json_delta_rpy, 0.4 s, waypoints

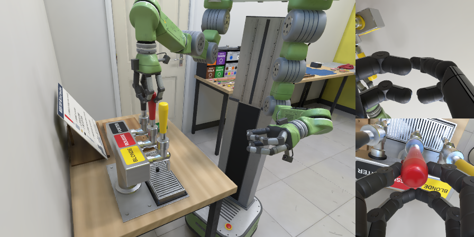R 616 -58 358, 0 0 -100, 0 100 0, 24, tips 19 -20 145, 18 20 146, -18 5 143, -18 -4 143. L 520 282 293, 92 -36 -16, 40 85 35, 0, tips 0 0 146, 18 -11 108, -18 -11 108, -18 11 108. Base. Camera 997 455 605, -64 -62 -45, -71 70 4

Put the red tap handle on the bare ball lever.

{"right": {"position": {"x": -7.1, "y": -14.1, "z": -0.8}, "rotation": {"roll": 0.1, "pitch": -0.3, "yaw": -54.8}, "grip": 0.07, "thumb": {"thumb_x": 0.0, "thumb_y": 28.3, "thumb_z": -13.5}, "index": {"index_x": -1.0, "index_y": -41.1, "index_z": -23.9}, "middle": {"middle_x": 0.0, "middle_y": -31.1, "middle_z": -21.3}, "ring": {"ring_x": 0.0, "ring_y": 30.7, "ring_z": -21.3}}, "left": {"position": {"x": -0.1, "y": 0.0, "z": 0.2}, "thumb": {"thumb_x": 0.3, "thumb_y": -0.6, "thumb_z": -0.3}, "index": {"index_x": 0.0, "index_y": -0.6, "index_z": 0.6}, "middle": {"middle_x": 0.0, "middle_y": -0.6, "middle_z": -0.2}, "ring": {"ring_x": 0.0, "ring_y": 0.0, "ring_z": 0.5}}}
